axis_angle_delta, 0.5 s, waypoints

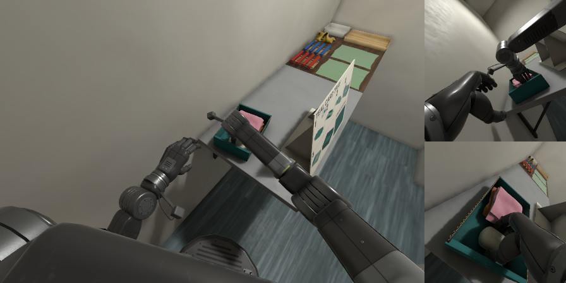R 543 27 826, -6 2 -100, 95 -30 -6, 51, tips 15 13 125, 21 79 126, 4 79 126, -12 78 122, -27 82 109. L 359 159 932, 69 -21 -69, -66 20 -72, 62, tips 15 -8 125, 21 -86 126, 4 -86 125, -13 -86 122, -27 -88 109. Base. Head 14 52. Camera 67 19 1430, 59 15 -79, 24 -97 0

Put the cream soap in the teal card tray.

right position: 0.0 0.0 0.0; rotation: 0.39 0.92 0.00 0.1; gripper: 6.0; thumb: 0.0 -0.4 0.0; index: 0.0 0.4 0.0; middle: 0.0 0.5 -0.1; ring: 0.0 0.5 0.0; little: 0.0 0.3 0.0
left position: 0.0 0.0 0.0; rotation: 0.72 -0.70 -0.01 0.1; gripper: 6.2; thumb: 0.0 0.0 0.0; index: 0.0 0.0 0.0; middle: 0.0 0.0 0.0; ring: 0.0 0.0 0.0
base: 0.0 0.0 0.0
